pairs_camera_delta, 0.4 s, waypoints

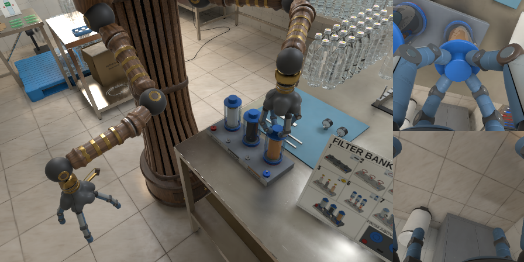R -427 329 1055, 8 72 69, 26 65 -71, 195, tips 0 -110 179, 109 0 179, 0 109 179, -109 0 179. L 309 -10 998, 8 72 69, 99 -16 5, 37, tips 0 29 178, 29 0 178, 0 -28 178, -27 1 178. Base. Camera 924, -8 -72 -69

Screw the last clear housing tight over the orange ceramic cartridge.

R: position x=+0 y=+0 z=+1 middle middle_x=+0 middle_y=+0 middle_z=+0 | L: position x=-2 y=-1 z=+1 rotation rx=+3.7 ry=+31.5 rz=+30.3 grip=-15 thumb thumb_x=+0 thumb_y=-8 thumb_z=-4 index index_x=-12 index_y=+1 index_z=-6 middle middle_x=+3 middle_y=+11 middle_z=-5 ring ring_x=+10 ring_y=-1 ring_z=-5 | base forward=+0 left=+0 turn_left=+0.0
